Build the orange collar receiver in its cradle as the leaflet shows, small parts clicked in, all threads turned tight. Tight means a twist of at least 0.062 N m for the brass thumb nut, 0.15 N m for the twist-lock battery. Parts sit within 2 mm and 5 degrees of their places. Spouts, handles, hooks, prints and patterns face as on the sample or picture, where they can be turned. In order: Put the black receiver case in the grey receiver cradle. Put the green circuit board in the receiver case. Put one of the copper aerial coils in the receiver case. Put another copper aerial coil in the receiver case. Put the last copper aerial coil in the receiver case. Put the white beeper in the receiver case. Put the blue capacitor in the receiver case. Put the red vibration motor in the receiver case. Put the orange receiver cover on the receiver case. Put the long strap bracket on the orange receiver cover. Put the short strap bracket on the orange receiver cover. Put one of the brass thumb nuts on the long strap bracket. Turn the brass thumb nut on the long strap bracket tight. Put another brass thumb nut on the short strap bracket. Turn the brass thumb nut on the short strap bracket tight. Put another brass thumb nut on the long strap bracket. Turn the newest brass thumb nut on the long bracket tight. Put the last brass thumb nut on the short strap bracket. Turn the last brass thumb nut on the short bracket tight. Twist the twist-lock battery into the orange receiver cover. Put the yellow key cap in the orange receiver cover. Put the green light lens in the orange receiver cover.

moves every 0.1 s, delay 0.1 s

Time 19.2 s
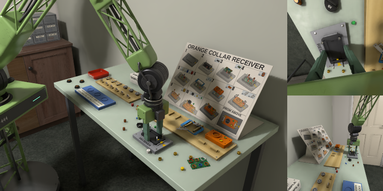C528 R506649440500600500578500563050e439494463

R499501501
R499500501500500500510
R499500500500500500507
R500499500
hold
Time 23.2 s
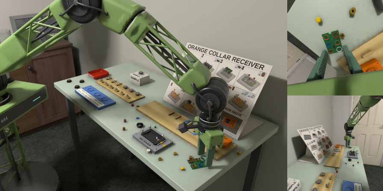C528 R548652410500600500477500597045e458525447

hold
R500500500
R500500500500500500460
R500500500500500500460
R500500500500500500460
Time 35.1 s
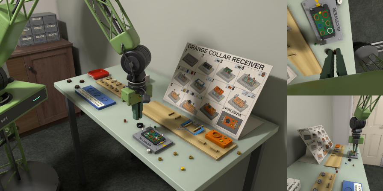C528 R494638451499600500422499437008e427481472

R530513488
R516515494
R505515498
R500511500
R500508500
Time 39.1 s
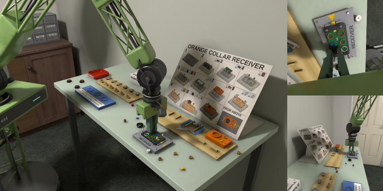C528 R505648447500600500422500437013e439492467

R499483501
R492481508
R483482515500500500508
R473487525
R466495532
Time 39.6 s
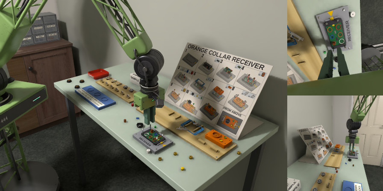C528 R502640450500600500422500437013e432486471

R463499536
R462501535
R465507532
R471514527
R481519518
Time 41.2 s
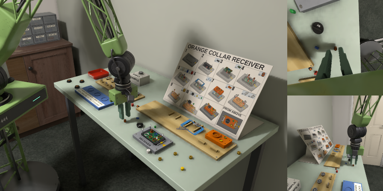C528 R477649473500600500422500437021e429481483

R500504500
R499509500
R500511499
R500509499
R500507499
R500504500
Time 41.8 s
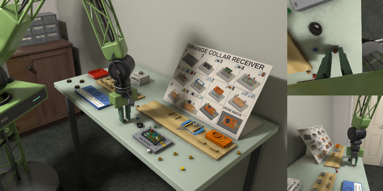C528 R477653473500600500422500437021e432483482

hold
R500500500500500500479
hold
hold
hold
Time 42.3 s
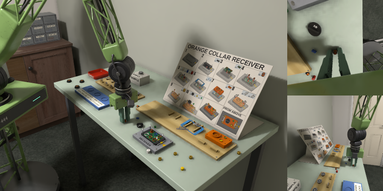C528 R477654473500600500422500437010e433484482

hold
hold
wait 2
R500496500
R500490500
R501478499
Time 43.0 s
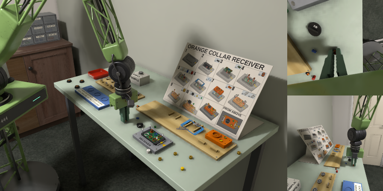C528 R477653473500600500422500437008e433484482

R504469496
R513467486
R524473476
R533485468
R536495465
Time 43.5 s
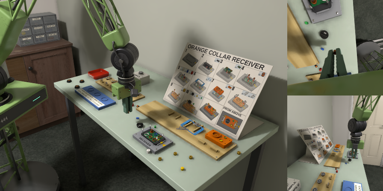C528 R483639467500600500422500437008e424477480

R538501463
R538501463
R538501463
R536503465
R529507472
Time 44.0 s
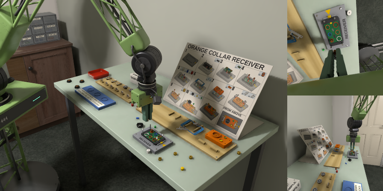C528 R503638447500600500422500437008e432486469

R521512480
R511515489
R504515496
R500511501
R499508501
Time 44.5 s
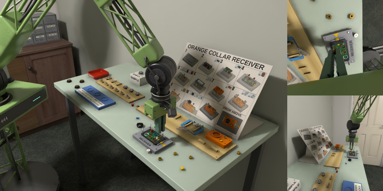C528 R512644438500600500422500437008e439494463

R499504500
R500502500
hold
hold
hold
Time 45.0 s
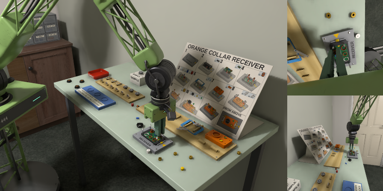C528 R512646438500600500422500437008e440496463

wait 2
R500504500
R500508500
R500509500
R500508500
hold
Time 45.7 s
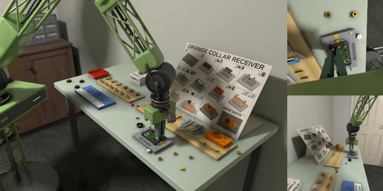C528 R512649438500600500422500437008e442497463

hold
R500502500
R500499499
R500498500
R500498500
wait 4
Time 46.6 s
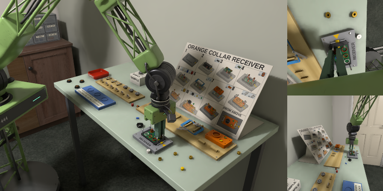C528 R512648438500600500422500437008e441497463

hold
R500501500
R500502500500500500510
R500501500500500500505
R500499500
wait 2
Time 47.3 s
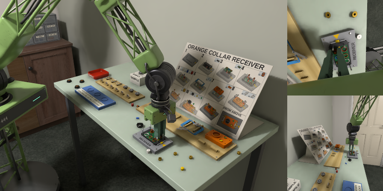C528 R512649438500600500422500437013e441497463

hold
R500497500
R500493500
R500487500
R499483501500502500500
R497480508500511500500
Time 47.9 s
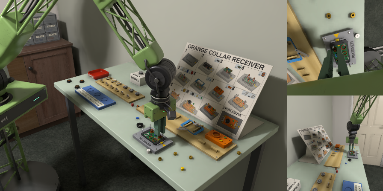C528 R512645438500600500422500437013e440495463

R495482516500522500508
R493488522500531500500
R492495526500536500500
R491499528500537500500
R491500527500538500500
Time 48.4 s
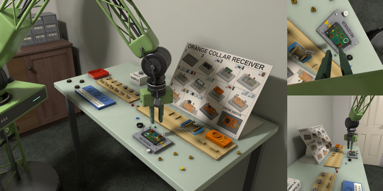C528 R509638449500600500402500483021e435489470

R491500527501538500500
R492501527501537501500
R491500526500536501500
R491500526500536500500
R491499526500537500500
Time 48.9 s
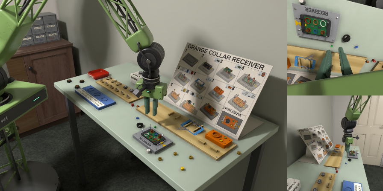C528 R504638463500600500413500549021e434485478

R492499526500537500500
R492500526500537500500
R492500526501537500500
R491501526501536500500
R491500526500536500500
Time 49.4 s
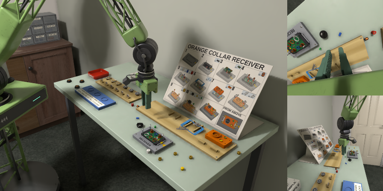C528 R500638477500600500465500594021e432482487

R492500526500537500500
R492500526500537500500
R492500526500536500500
R491500527501536500500
R491503526501537500500
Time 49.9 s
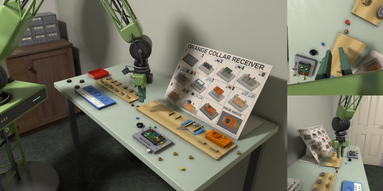C528 R495638491500600499531500595021e430480495

R492510525500537500500
R493517523500532500500
R495522515500521500500
R497522508501511500500
R499517503
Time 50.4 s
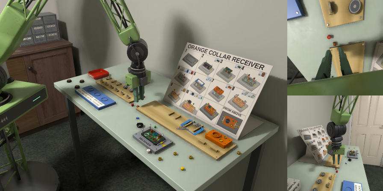C528 R492646502500600499575500566021e433482503

R500511501500501500500
R500505500
R500502500
hold
hold
hold
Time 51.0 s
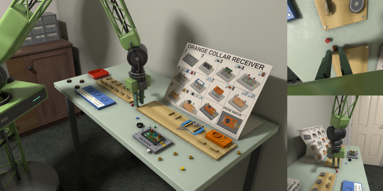C528 R492650503500600500577500564021e436485503

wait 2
R495502504500499500500
R492504508500498500500
R494508508
R497512503
R499510501
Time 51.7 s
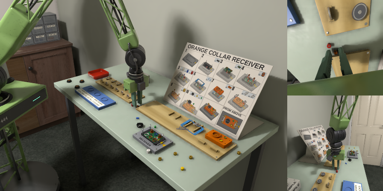C528 R489653505500600500576500565021e437485505

R500506500500500500490
hold
R500502500
hold
R500501500500500500489
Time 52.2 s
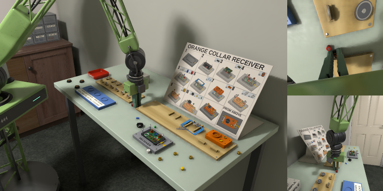C528 R489655505500600500576500565011e439487505

hold
hold
hold
hold
hold
R500492500
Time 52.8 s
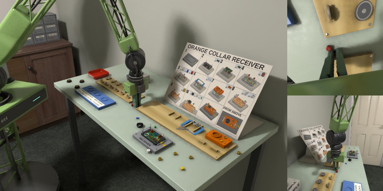C528 R489655505500600500576500565008e439488505

R500482499
R500468496502501500500
R503462492504503500500
R506468484509507498500
R509481476513510497500
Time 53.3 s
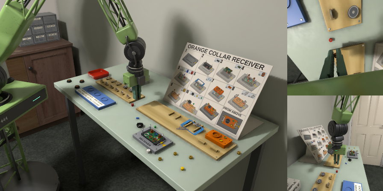C528 R490641503501600504578497563008e431480503

R510490469516511498500
R511494467518512498500
R513497464520514498500
R514498460522515500500
R514497457524515501500
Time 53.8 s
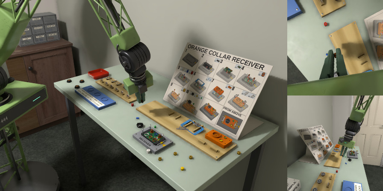C528 R496637486509593534589477539008e428480481

R515496456525515502500
R515496455526515503500
R515496455526514504500
R514495454526513506500
R514494454526511507500
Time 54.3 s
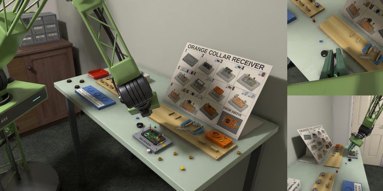C528 R503635461519569569596473501008e433493450

R514495454527510508500
R514495454527509508500
R513495455526507509500
R510501463522505508500
R507510473516503506500
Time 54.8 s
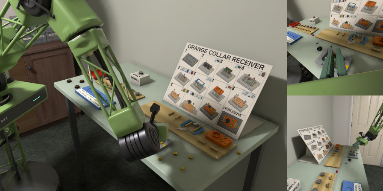C528 R510631436525534591597493476008e437516422

R504520487509502503500
R502529496
R500528501
R500521501
R500512501
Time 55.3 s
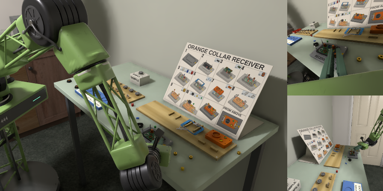C528 R512643431526524594596500473008e442532412

R500507501
hold
hold
R500500499500500501510
R500500499500500501509
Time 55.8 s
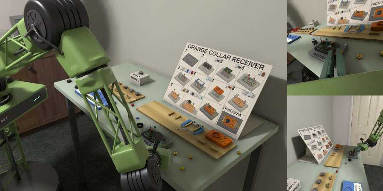C528 R512645431526524593596500473008e443535411

R499500499
hold
R500500500
hold
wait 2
R500491500
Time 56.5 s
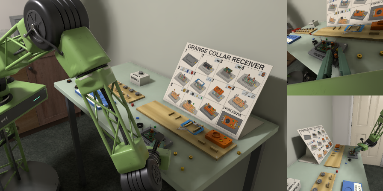C528 R512645431526524593596500473017e443535411

R500482500
R500472500
R500469500499500500500
R499477500492499499500
R500490500485498499504
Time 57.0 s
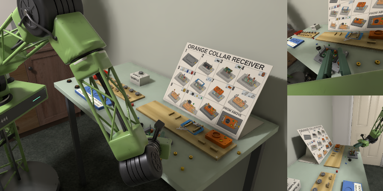C528 R512634431526526593596500473017e440527414

R501500500480497499500
R500504499476497500500
R499506498475496500500
R499506498475496500500
R500506497475495501500
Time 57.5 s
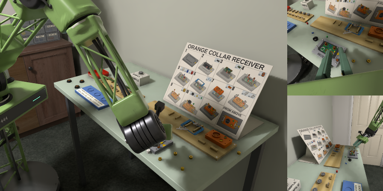C528 R512634430521560577598490482021e435512424

R499505497475494501500
R499505496475494502500
R499505495475494502500
R499504496475494503500
R499504496475493504500
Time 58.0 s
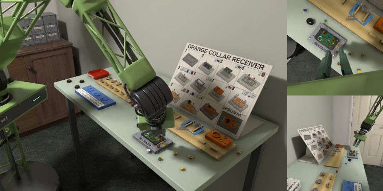C528 R511637428512589544599488498021e433499439

R498504495476493504500
R499505495476493504500
R499509495479494505500
R499514497483495504500
R499516497491497503500
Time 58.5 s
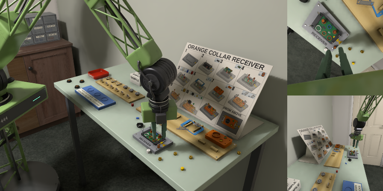C528 R511641426502600505599498513021e435494453

R499512500497499501500
R500508499
R500504500
hold
hold
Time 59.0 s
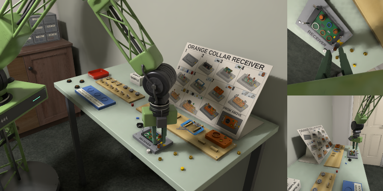C528 R510645425500600500599500515021e438497455

hold
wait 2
R500505500
R500510500
R500511500
R499509500
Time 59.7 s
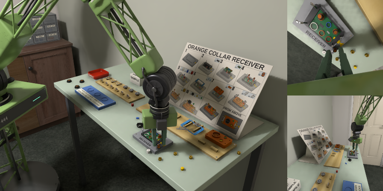C528 R510648425500600500599500515021e439498455

R499507500
R500504500
hold
R500500500500500500478
hold
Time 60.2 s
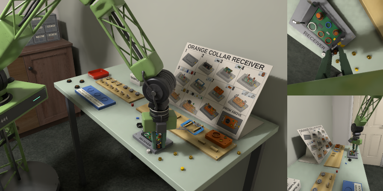C528 R510650425500600500599500515021e441499454

hold
hold
hold
hold
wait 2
R500495500
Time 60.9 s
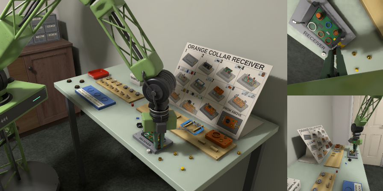C528 R510650425500600500599500515008e441499454

R500489500
R500480500
R500475501500498500500
R497477507500492500500
R493483514500485500500
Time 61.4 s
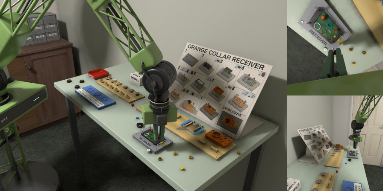C528 R510641425500600500598500518008e437495456

R489492521500476500500
R486498525500471500500
R487506524500474501500
R490512518500480501500
R495515509500489500500
